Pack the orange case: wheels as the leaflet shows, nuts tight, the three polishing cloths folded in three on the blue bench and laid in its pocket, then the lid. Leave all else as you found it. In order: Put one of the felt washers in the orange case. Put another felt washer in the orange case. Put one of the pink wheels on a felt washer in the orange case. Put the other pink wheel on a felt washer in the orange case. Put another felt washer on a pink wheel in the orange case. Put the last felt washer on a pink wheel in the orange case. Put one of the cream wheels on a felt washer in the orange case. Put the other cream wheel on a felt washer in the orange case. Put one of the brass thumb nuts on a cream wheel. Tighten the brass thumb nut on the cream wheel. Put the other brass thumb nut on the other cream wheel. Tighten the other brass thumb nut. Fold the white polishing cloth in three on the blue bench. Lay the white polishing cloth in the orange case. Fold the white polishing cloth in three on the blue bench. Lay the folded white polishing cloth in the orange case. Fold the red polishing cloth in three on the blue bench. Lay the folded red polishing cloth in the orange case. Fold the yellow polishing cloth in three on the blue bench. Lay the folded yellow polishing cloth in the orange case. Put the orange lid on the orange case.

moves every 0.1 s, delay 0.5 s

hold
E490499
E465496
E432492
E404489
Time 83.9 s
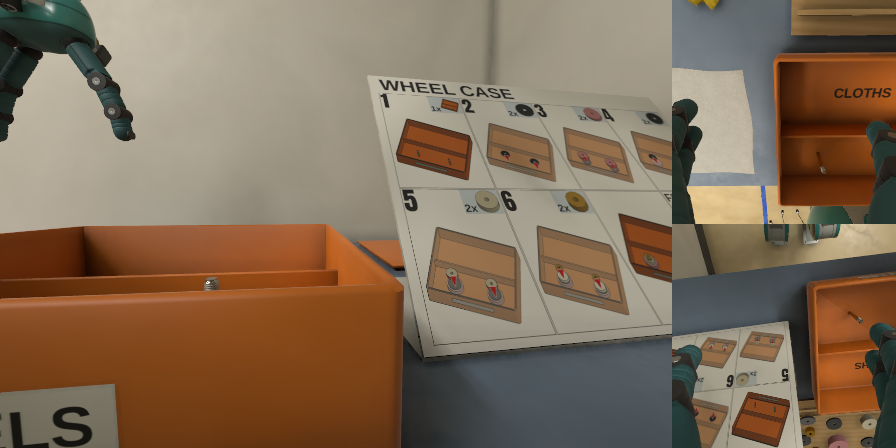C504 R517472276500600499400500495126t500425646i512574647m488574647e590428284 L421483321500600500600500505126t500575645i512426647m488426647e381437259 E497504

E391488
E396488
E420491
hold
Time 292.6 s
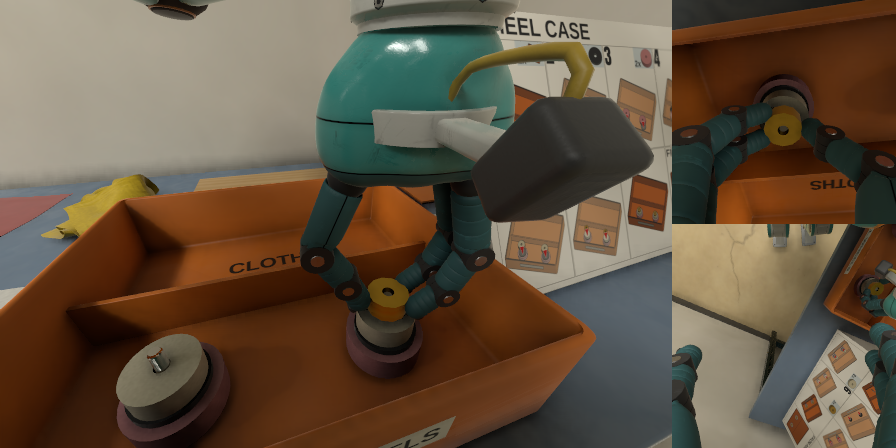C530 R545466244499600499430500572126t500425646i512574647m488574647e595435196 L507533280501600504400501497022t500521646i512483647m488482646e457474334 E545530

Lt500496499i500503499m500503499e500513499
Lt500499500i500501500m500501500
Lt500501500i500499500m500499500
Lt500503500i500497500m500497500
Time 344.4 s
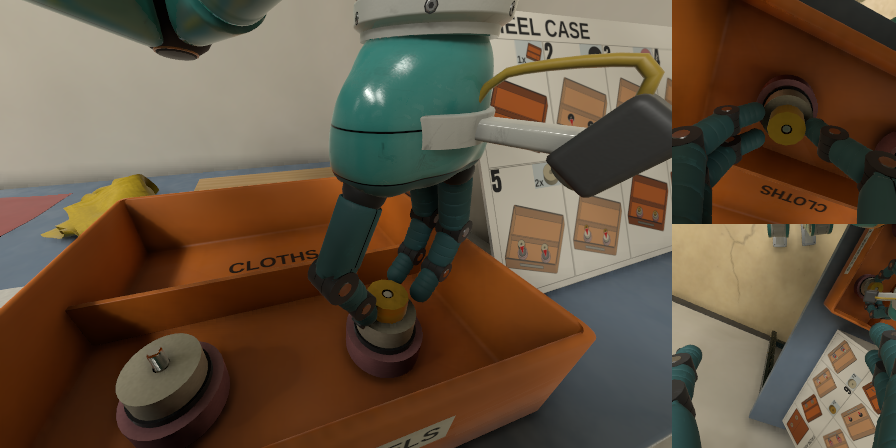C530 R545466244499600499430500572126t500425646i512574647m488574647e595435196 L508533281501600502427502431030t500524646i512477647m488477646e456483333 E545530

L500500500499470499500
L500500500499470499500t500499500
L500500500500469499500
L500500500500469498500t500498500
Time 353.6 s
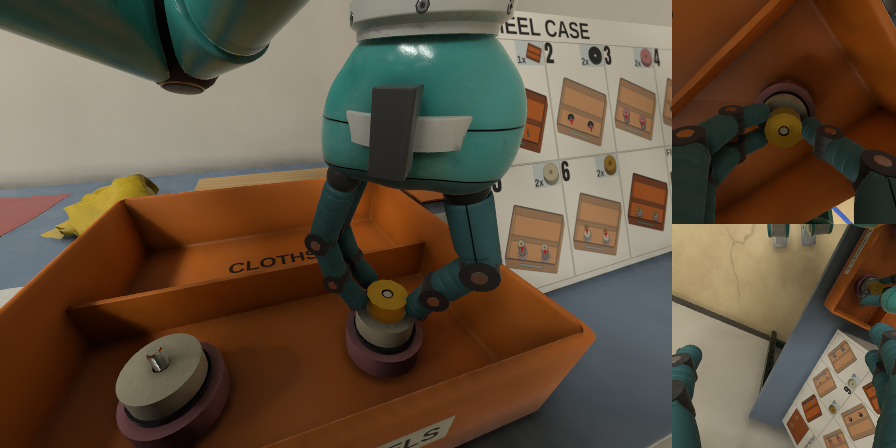C530 R545466244499600499430500572126t500425646i512574647m488574647e595435196 L508533281502600504589500455023t500521646i512482646m488481647e456492331 E545530

Lt500495499i500502499m500504499
Lt500495499i500502499m500504499
hold
Li500503499m500505499
Lt500495498
hold
Lt500494498
Lm500505498
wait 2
L501500500500502500500
L501500500500506500500
L500500500500510500500t500494498m500506498
L500500500500511501500i500504498
L500500500500511501500t500493498i500505498
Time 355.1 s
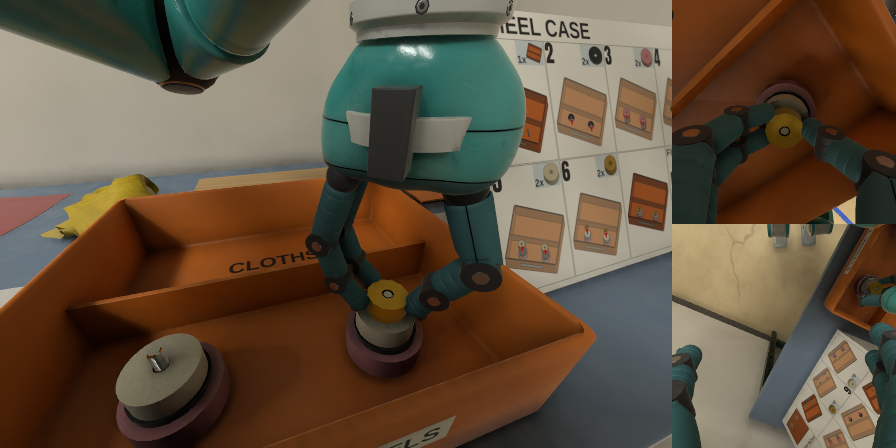C530 R545466244499600499430500572126t500425646i512574647m488574647e595435196 L507533281501600504589501455021t500522645i512485646m488482647e456492331 E545530

L500500500500511500500
L500500499500510500500
L499500499500507501500
L500500500500505501500
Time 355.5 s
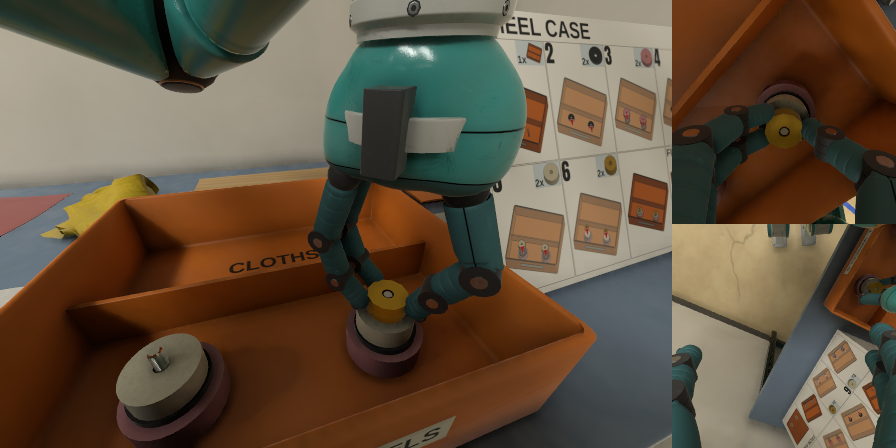C530 R545466244499600499430500572126t500425646i512574647m488574647e595435196 L508534281501600504583501445021t500521645i512485646m488482646e456491331 E545530

L500500500500498500500
hold
hold
hold
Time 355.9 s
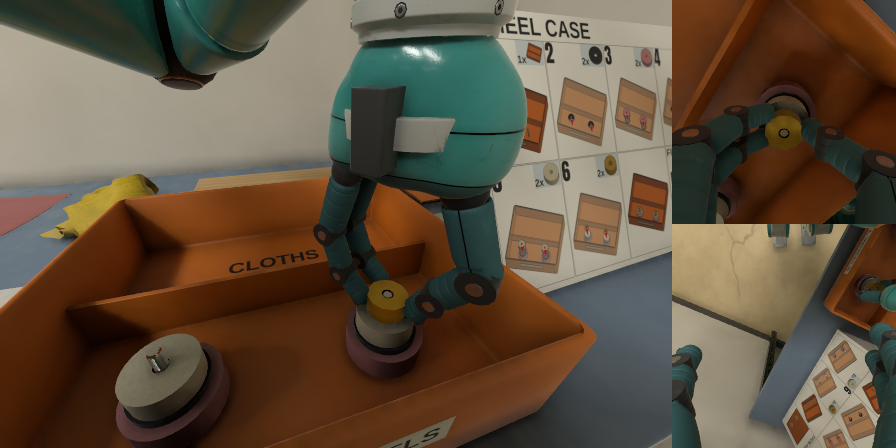C530 R545466244499600499430500572126t500425646i512574647m488574647e595435196 L508534281501600504575501434020t500521645i512485646m488482646e456490331 E545530

hold
Lt500496499i500502500m500503499
Lt500499500i500501500m500501500
Lt500501500i500499500m500499500
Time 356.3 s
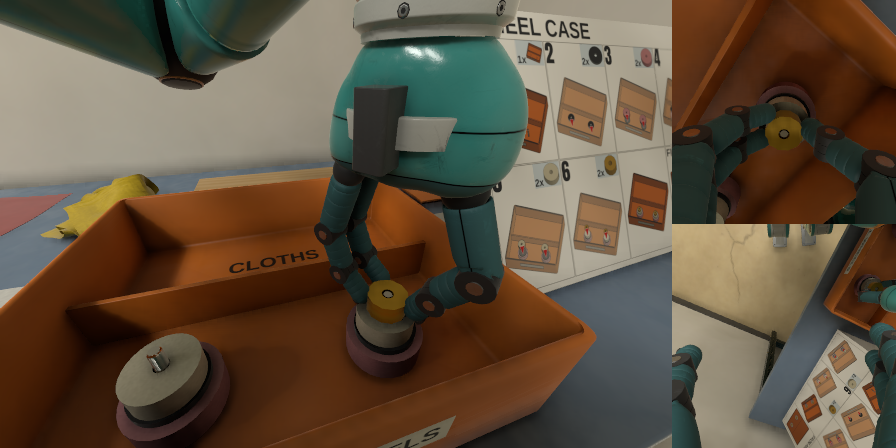C530 R545466244499600499430500572126t500425646i512574647m488574647e595435196 L508533281501600504576501435022t500522646i512485646m488481647e456490331 E545530

Lt500503500i500497500m500497500
Lt500503500i500497500m500497500
hold
hold
L500500500t500499500i500496500m500499500
Li500496500m500499500
Lt500499500i500496500
Lm500499500
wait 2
L500500499
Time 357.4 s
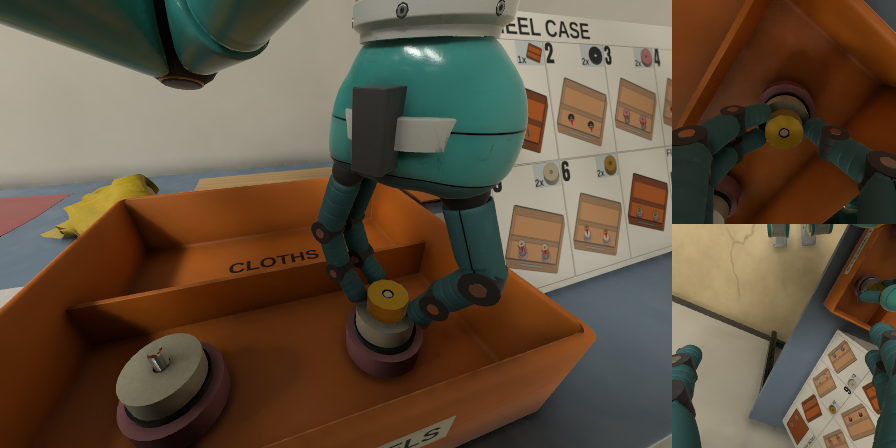C530 R545466244499600499430500572126t500425646i512574647m488574647e595435196 L508534281501600504576501435028t500524646i512481646m488478647e456490331 E545530

L500500499499501500500e499493502
L500499499498501500500e498489503
L500499499498500501500e499490503
L500500498498500501500e500495501
L501500498498500500500
L500500499
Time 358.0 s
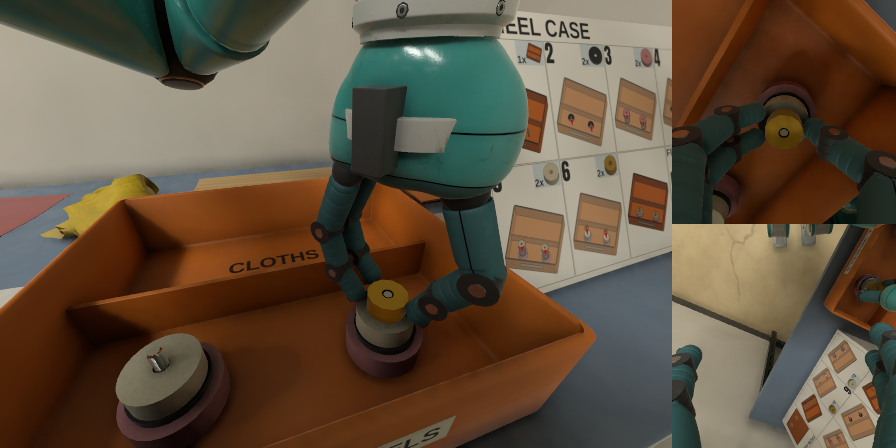C530 R545466244499600499430500572126t500425646i512574647m488574647e595435196 L508534281501600504576501435029t500524646i512478646m488477647e456490331 E545530

hold
hold
hold
Lt500495500i500504500m500505500
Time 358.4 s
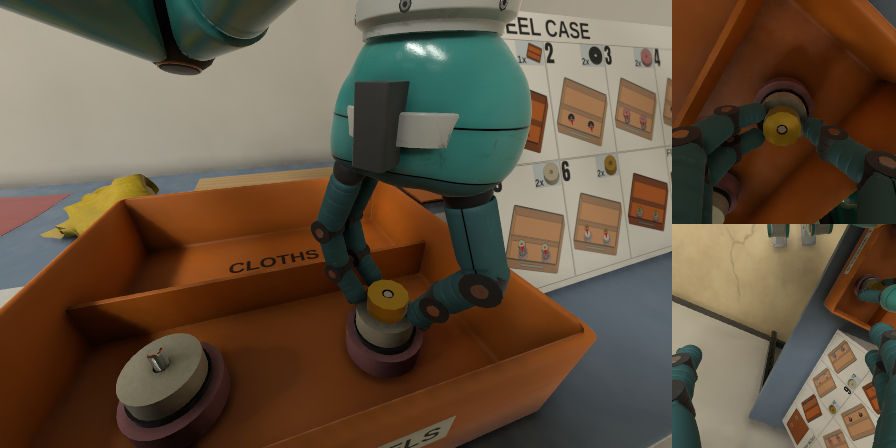C530 R545466244499600499430500572126t500425646i512574647m488574647e595435196 L508533280501600501576500435029t500524646i512478646m488477647e456487332 E545530

hold
Lt500495500i500504500m500505500
Lt500499500i500501500m500501500
Lt500489496i500508498m500509497
Lt500478490i500517494m500517493
